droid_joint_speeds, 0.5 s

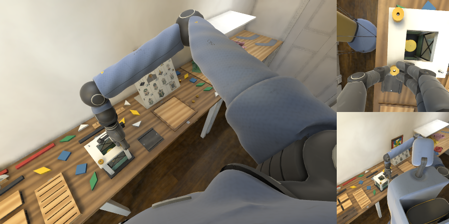R joints 91 15 -109 119 -73 -8 170, 548 52 207, 0 0 -100, 92 39 0, 12, tips 0 -17 175, 15 17 178, -15 18 178. Torso joints 890. Base. Camera 129 -34 901, 58 -26 -77, -40 -91 0

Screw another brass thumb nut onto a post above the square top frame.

[0.13, -0.05, -0.15, 0.00, 0.16, 0.06, -0.37, 0.88, 0.000, -0.030, 0.012, 0.000, 0.029, 0.009, 0.000, 0.032, 0.009, 0.002, 0.000, 0.000, 0.000]
